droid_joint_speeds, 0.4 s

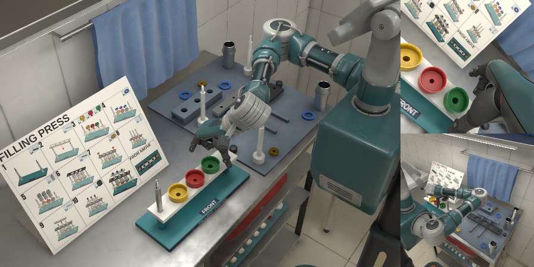R joints 90 8 -91 123 54 -100 103, 386 131 132, 0 -1 -100, 99 15 0, 71, tips 15 -11 124, 17 105 124, 6 45 85, -10 40 66, -21 39 60. Torso joints 631. Base. Camera -165 815 1036, 48 -56 -68, -77 -64 -1

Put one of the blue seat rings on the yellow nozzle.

[0.01, 0.00, 0.02, 0.00, 0.02, 0.00, -0.01, 0.29, -0.001, 0.007, 0.001, 0.000, -0.009, 0.001, 0.000, 0.001, -0.013, 0.000, 0.000, 0.000, 0.000, 0.000, 0.000, 0.000, 0.000, 0.000, 0.000]
